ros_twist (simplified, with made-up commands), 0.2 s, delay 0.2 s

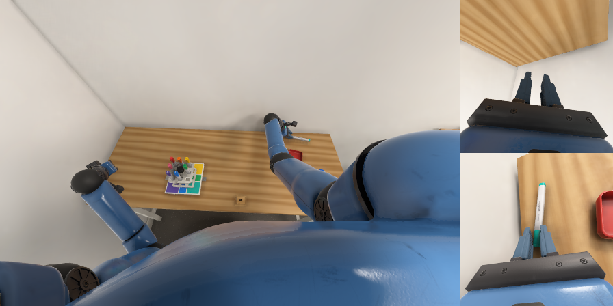R 566 -542 23, -10 -71 -70, -94 29 -16, 19. L 517 419 187, 64 29 -71, -42 91 0, 23. Base. Camera 96 -18 792, 50 -14 -86, -27 -96 0

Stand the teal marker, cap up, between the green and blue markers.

right_twist: {linear: {x: 0.000, y: 0.011, z: 0.036}, angular: {x: 0.00, y: 0.00, z: 0.00}}
right_gripper: {position: 0.000}
left_twist: {linear: {x: 0.000, y: 0.000, z: 0.000}, angular: {x: 0.00, y: 0.00, z: 0.00}}
left_gripper: {position: 0.023}
cmd_vel: {linear: {x: 0.000, y: 0.000}, angular: {z: 0.00}}
